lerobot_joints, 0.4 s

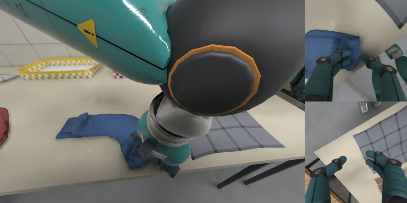R joints 62 90 -61 120 91 -79 -25, 367 -355 927, 0 -1 -100, 33 94 -1, 45, tips 0 -31 146, 12 30 147, -12 30 147. L joints 87 20 -96 112 -113 84 -21, 299 3 802, 17 17 -97, -69 -68 -24, 23, tips 0 21 145, 12 -20 147, -12 -20 147. Torso joints 484. Base. Head 0 40. Camera 193 0 1050, 77 0 -64, 0 -100 0
{"right_j1.pos": 62.1, "right_j2.pos": 90.0, "right_j3.pos": -60.5, "right_j4.pos": 119.5, "right_j5.pos": 91.1, "right_j6.pos": -79.0, "right_j7.pos": -25.4, "right_grip.pos": 36, "right_thumb_x.pos": 0.0, "right_thumb_y.pos": -31.5, "right_thumb_z.pos": 145.6, "right_index_x.pos": 11.5, "right_index_y.pos": 30.4, "right_index_z.pos": 147.0, "right_middle_x.pos": -11.5, "right_middle_y.pos": 30.4, "right_middle_z.pos": 146.7, "left_j1.pos": 87.4, "left_j2.pos": 20.4, "left_j3.pos": -96.3, "left_j4.pos": 112.0, "left_j5.pos": -113.4, "left_j6.pos": 84.5, "left_j7.pos": -21.3, "left_grip.pos": 19, "left_thumb_x.pos": 0.0, "left_thumb_y.pos": 20.8, "left_thumb_z.pos": 145.4, "left_index_x.pos": 11.5, "left_index_y.pos": -19.7, "left_index_z.pos": 146.7, "left_middle_x.pos": -11.5, "left_middle_y.pos": -19.8, "left_middle_z.pos": 146.8, "t1.pos": 484.2, "forward.pos": 0.0, "left.pos": 0.0, "turn_left.pos": 0.0, "pan.pos": -0.1, "tilt.pos": 39.9}

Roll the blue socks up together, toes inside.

{"right_j1.pos": 62.2, "right_j2.pos": 90.0, "right_j3.pos": -60.5, "right_j4.pos": 119.6, "right_j5.pos": 91.1, "right_j6.pos": -79.1, "right_j7.pos": -25.4, "right_grip.pos": 36, "right_thumb_x.pos": 0.0, "right_thumb_y.pos": -31.6, "right_thumb_z.pos": 145.5, "right_index_x.pos": 11.5, "right_index_y.pos": 30.5, "right_index_z.pos": 147.0, "right_middle_x.pos": -11.5, "right_middle_y.pos": 30.5, "right_middle_z.pos": 146.6, "left_j1.pos": 85.9, "left_j2.pos": 23.9, "left_j3.pos": -95.0, "left_j4.pos": 112.6, "left_j5.pos": -112.7, "left_j6.pos": 80.6, "left_j7.pos": -24.7, "left_grip.pos": 11, "left_thumb_x.pos": 0.0, "left_thumb_y.pos": 13.6, "left_thumb_z.pos": 143.4, "left_index_x.pos": 11.5, "left_index_y.pos": -13.7, "left_index_z.pos": 144.7, "left_middle_x.pos": -11.5, "left_middle_y.pos": -14.0, "left_middle_z.pos": 144.6, "t1.pos": 484.1, "forward.pos": 0.1, "left.pos": 0.1, "turn_left.pos": 0.0, "pan.pos": -0.2, "tilt.pos": 39.9}
